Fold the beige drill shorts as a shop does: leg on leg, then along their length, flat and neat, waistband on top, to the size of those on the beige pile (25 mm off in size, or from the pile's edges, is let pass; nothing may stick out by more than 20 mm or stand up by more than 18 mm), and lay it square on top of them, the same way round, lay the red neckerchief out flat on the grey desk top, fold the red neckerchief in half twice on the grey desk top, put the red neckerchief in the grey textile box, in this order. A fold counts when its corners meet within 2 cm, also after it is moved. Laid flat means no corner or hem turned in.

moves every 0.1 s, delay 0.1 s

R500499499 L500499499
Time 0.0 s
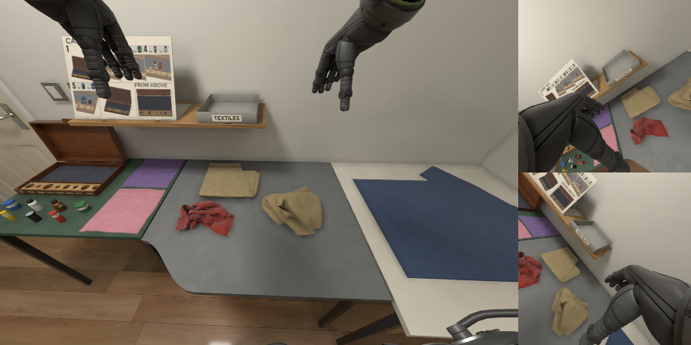C540 R534526331500600500483500598080t513490603i518589604m503590605r489590602l476588586e597497261 L454517317500600500518500402081t513510603i518411604m503410605r489410602l476412586e410494239 E490540

B500496497
B501485489
R502500499 L502500499 B503471479
B504458469
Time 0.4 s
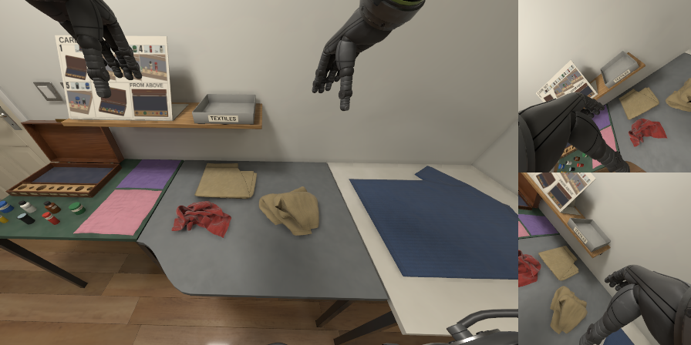C540 R534525331501600500483500598080t513490603i518589604m503590605r489590602l476588586e597497262 L454517317501600500518500402081t513510603i518411604m503410605r489410602l476412586e411494239 E490540

B504450463
B504446460
B504447461
B503453465
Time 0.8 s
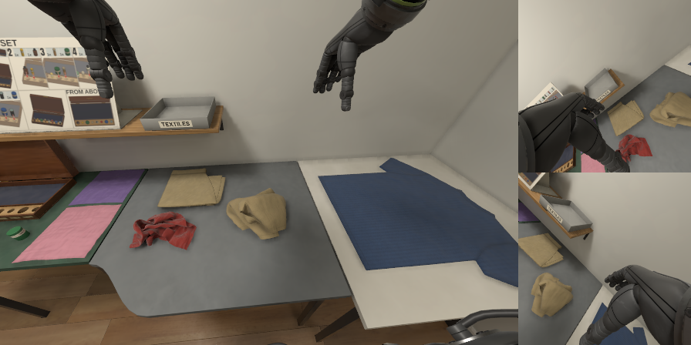C540 R534526331499600500483500598080t513490603i518589604m503590605r489590602l476588586e592497261 L454517317500600500518500402081t513510603i518411604m503410605r489410602l476412586e406493236 E490540

B503463472
B502476482
B501490492
hold
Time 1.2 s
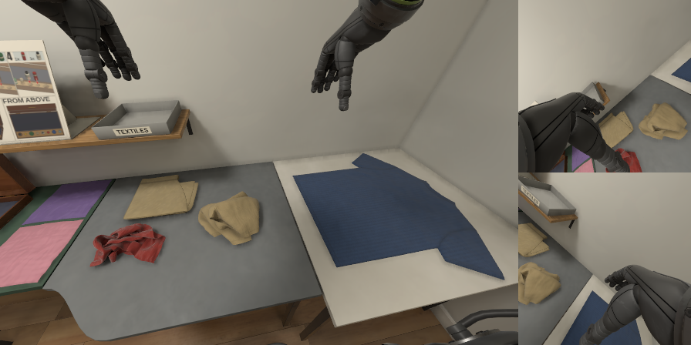C540 R533526330499600500483500598080t513490603i518589604m503590605r489590602l476588586e593496261 L453517317499600500518500402081t513510603i518411604m503410605r489410602l476412586e406494238 E490540

hold
hold
hold
hold
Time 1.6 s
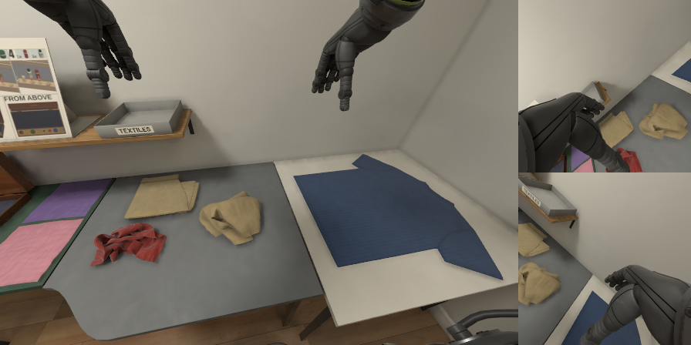C540 R534526331500600500483500598080t513490603i518589604m503590605r489590602l476588586e598496261 L454517317500600500518500402081t513510603i518411604m503410605r489410602l476412586e411494239 E490540

hold
hold
hold
E502502
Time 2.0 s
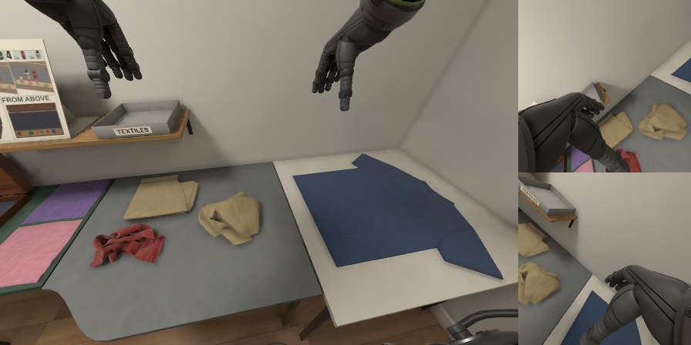C540 R534526331500600500483500598080t513490603i518589604m503590605r489590602l476588586e596497261 L454517317500600500518500402081t513510603i518411604m503410605r489410602l476412586e409494239 E490540

E512517
E529540
E541557
E539553
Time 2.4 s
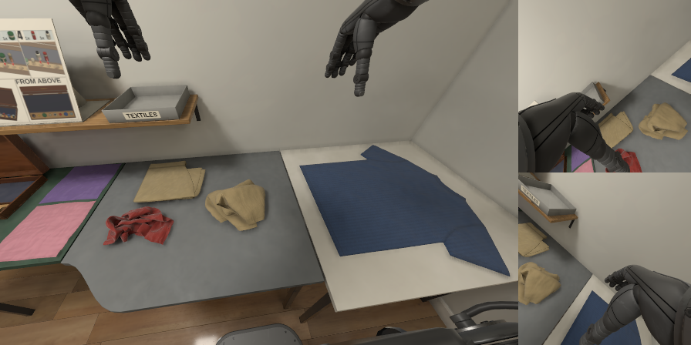C548 R543523328500600500492500600080t513490603i518589604m503590605r489590602l476588586e599494253 L463514322500600500508500400081t513510603i518411604m503410605r489410602l476412586e411491249 E495548

hold
hold
hold
hold
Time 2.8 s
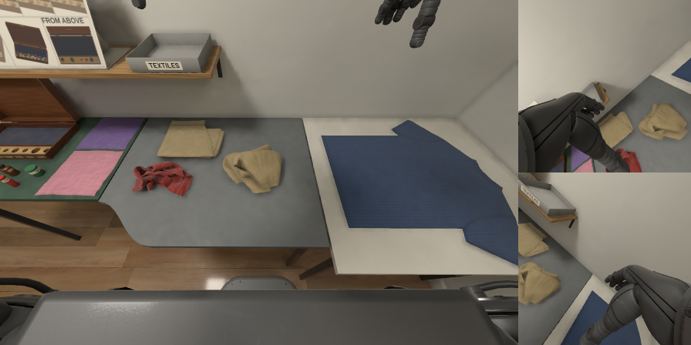C554 R552521326500600500500500600080t513490603i518589604m503590605r489590602l476588586e601492246 L471512327500600500500500400081t513510603i518411604m503410605r489410602l476412586e413489258 E500554

hold
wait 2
R498513499500498500500t500505501i500495501m500495500r500495500l500497502 L499514500500501500500t500495501i500505501m500505500r500505500l500503502
R496527500500497500500t500510501i500490501m500489500r500489500l500492504 L499529502t500490501i500510501m500511500r500511500l500508504
R494539501500496500500t500511501i500487501m500488500r500488500l500491504 L498542504500502500500t500489501i500513501m500512500r500512500l500509504
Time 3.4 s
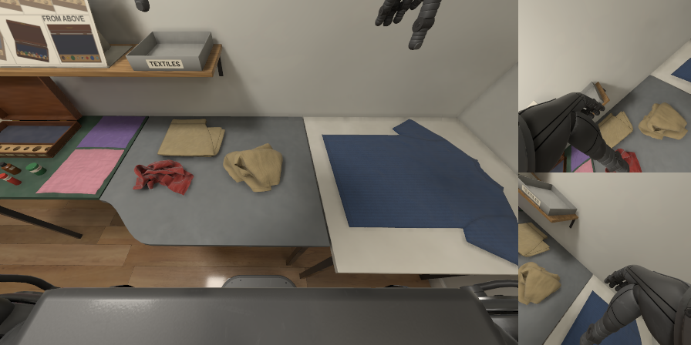C554 R552523326500600500500500600080t513493604i518585605m503587605r490586602l476586587e601492246 L471514327500600500499500400081t513507604i518415605m503414605r490413602l476414587e413489258 E500554

R493543502500495500500t500512500i500489500m500488500r500488500l501491504e511512512 L498547505500503500500t500488500i500511500m500512500r500512500l501509504
R493546502500494500500t500504500i500499500m500499500r500495500l501495502e514516517 L498551505500503500500t500496500i500501500m500501500r500505500l501505502
R492549501500494500500t501516500i500493500m500496500r500495500l500494501e512516518 L498554505500503500500t500484500i500507500m500504500r500505500l500506501
R492552501500494500500t500503500i500497500m500496500l500496501 L498557505500503500500t500497500i500504500m500504500l500504501e488515515
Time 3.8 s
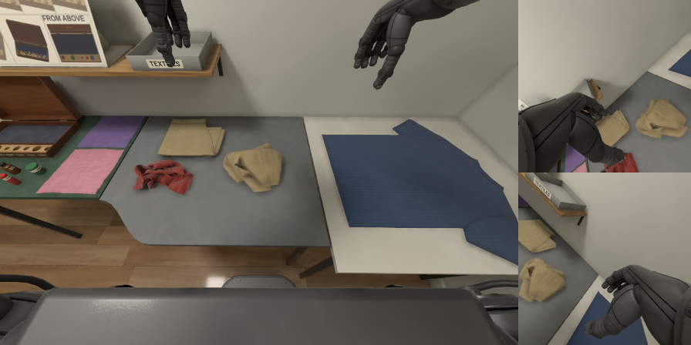C554 R549539327500600500493500600058t513504605i518575606m503576605r490574602l477576591e605496250 L470531329500600500496500400058t513496605i518425606m503424605r490426602l477424591e409492260 E500554

R492554501500494500500t500501500 L498559505500503500500t500499500i500503500e485522522
R491555502500494500500t500507499i500496500m500497500 L497561506500503499500t500493499i500504500m500503500e487523524
R491557502500493501500t500499500i500500499m500499500 L497562507500504499500t500501500i500500499m500501500e491521523
R491558502500493501500e502515528 L497563506500504500500i500499500e494520523
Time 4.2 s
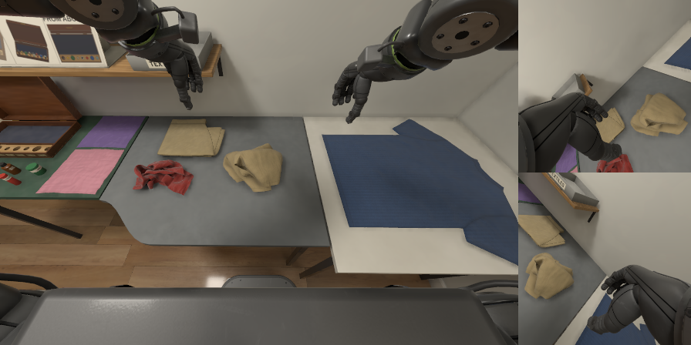C554 R546558328501600500486500599044t513513605i518569606m503571605r490571602l478570593e607499256 L469553332500600500492500400044t513487605i518431606m503429605r490428602l478430593e404499267 E500554

R491559502500493501500i500502500e504521533 L498564506500504500500t500505500i500498500e492528527
R492559502501493500500e501523535 L498564506500503500500e493531529
R491558502501493500500e498522535 L498564506500503500500e496530528
R491557502501494500500e496523535 L497562506501503500500e500528527
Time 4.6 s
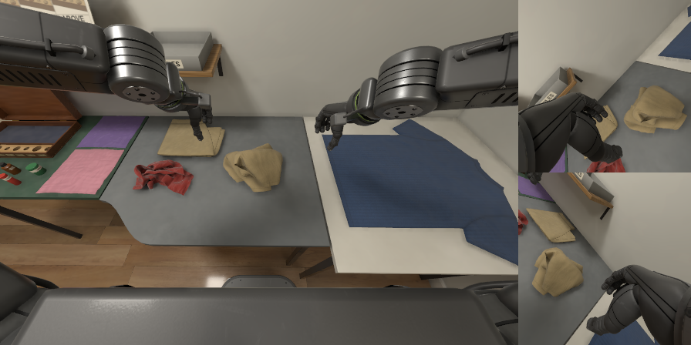C554 R543579329500600500477500597049t513509605i518571605m503571605r490571602l478570593e607505266 L469576334500600499488499401050t513492605i518430605m503429605r490428602l478430593e402508276 E500554

R491556501500494500500e496527535 L498561505501504500500
R492554501500494500500 L498558505
R493551502500494500500 L498556506500503499500
R493548502500494500500 L498553506500503499500e506527522
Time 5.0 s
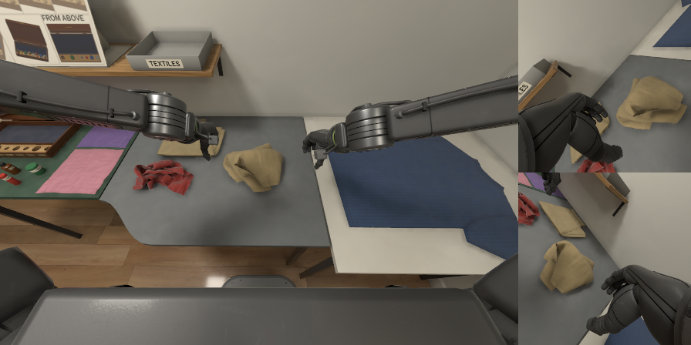C554 R540601330500600500469500595049t513509605i518571605m503571605r490571602l478570593e605517281 L468600337500600500483500401050t513492605i518430605m503429605r490428602l478430593e402520287 E500554

R493546501501494501500 L498551505500503500500
R493543501501495501500e493530523 L498547504501503500500
R494539501501496500500 L499542503
R496525500500497500500 L499528502
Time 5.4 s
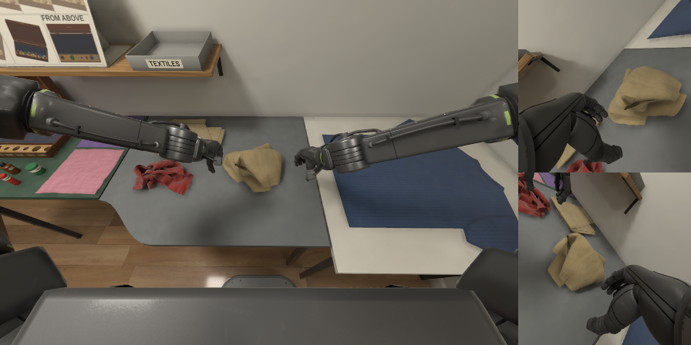C554 R538616331500600500464500593049t513509605i518571605m503571605r490571602l478570593e604526288 L467615339500600500480500402050t513492605i518430605m503429605r490428602l478430593e404527292 E500554

R498512499 L499513500500501500500
hold
hold
hold
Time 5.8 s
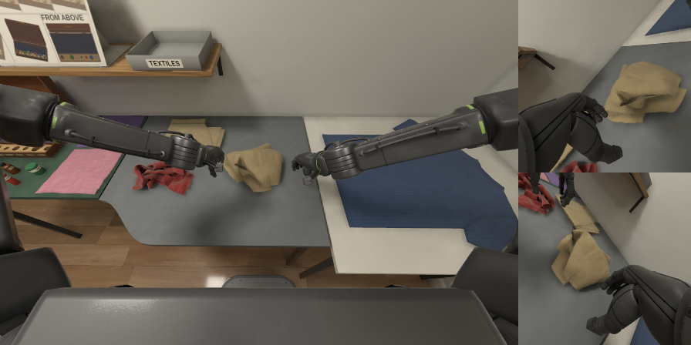C554 R537620331500600500462500592049t513509605i518571605m503571605r490571602l478570593e603530291 L467620339500600500479500402050t513492605i518430605m503429605r490428602l478430593e404532294 E500554

hold
hold
R492508508500504500500
R485516515500507500500e473506523
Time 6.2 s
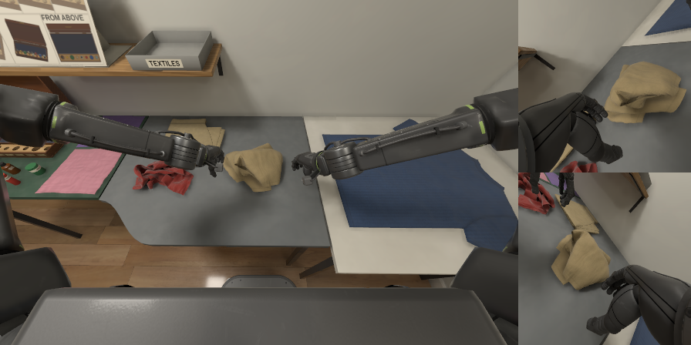C554 R537621331500600500462500593049t513509605i518571605m503571605r490571602l478570593e603530291 L467620339500600500479500402050t513492605i518430605m503429605r490428602l478430593e404532294 E500554

R485517516500507500500e468503524 L500500499
R491510509e477500515
hold
R500500499
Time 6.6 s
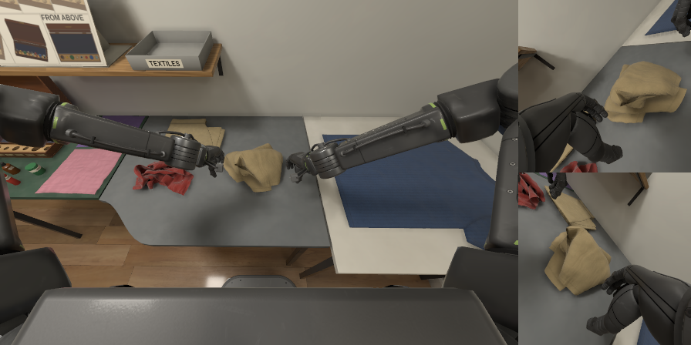C555 R533626336500600499469500595049t513509605i518571605m503571605r490571602l478570593e594531297 L467621339500600500479500402050t513492605i518430605m503429605r490428602l478430593e405533294 E500554

hold
hold
hold
hold
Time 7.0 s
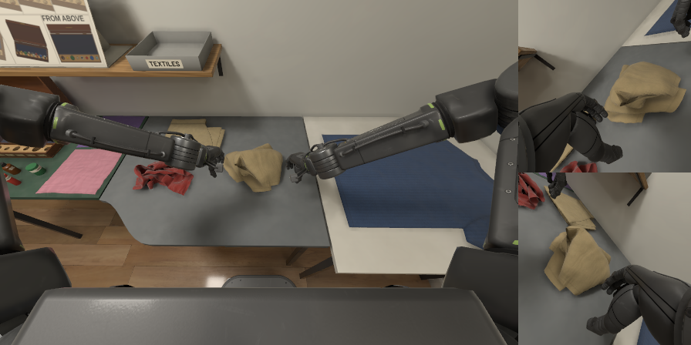C554 R533626336500600500469500595049t513509605i518571605m503571605r490571602l478570593e594531298 L467621339500600500479500402050t513492605i518430605m503429605r490428602l478430593e405533294 E500554

R500500498
R501500498
hold
hold
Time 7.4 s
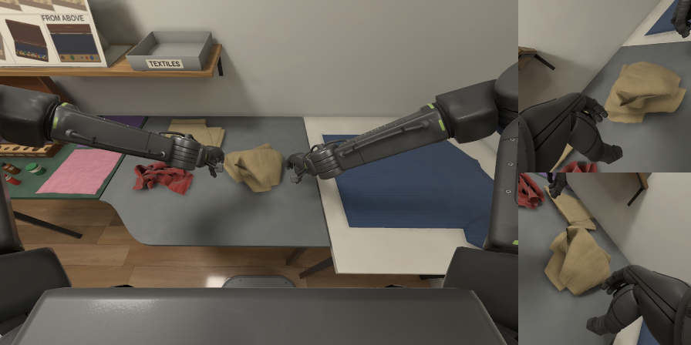C554 R533626336500600500469500595049t513509605i518571605m503571605r490571602l478570593e594531298 L467621339500600500479500402050t513492605i518430605m503429605r490428602l478430593e405533294 E500554

hold
hold
hold
hold
R500499498
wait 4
R503499499
R510497500500501499500
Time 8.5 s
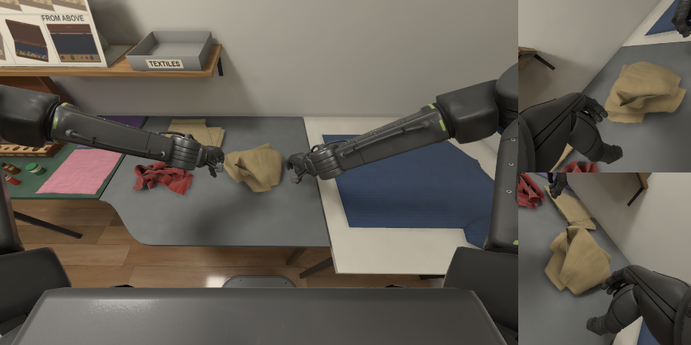C554 R533626336500600500469500595049t513509605i518571605m503571605r490571602l478570593e595531298 L467621339500600500479500402050t513492605i518430605m503429605r490428602l478430593e405533294 E500554

R520494502499503499500
R532491503498505498500
R542487503498507498500
R551484501497509499500
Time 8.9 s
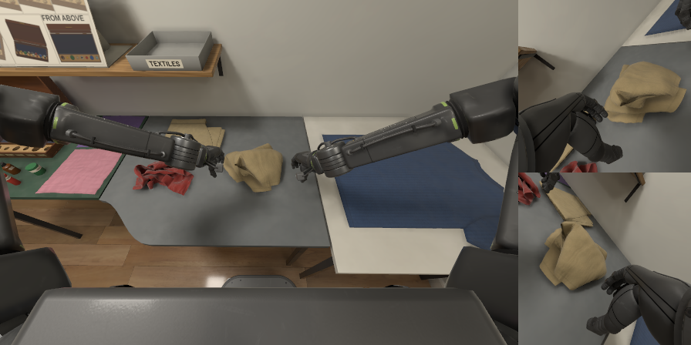C554 R539625337501600499471502596049t513509605i518571605m503571605r490571602l478570593e598529295 L467621339500600500479500402050t513492605i518430605m503429605r490428602l478430593e405533294 E500554

R556481498497510502500
R559479494496511505500
R557477489497512509500
R552476485497513513500
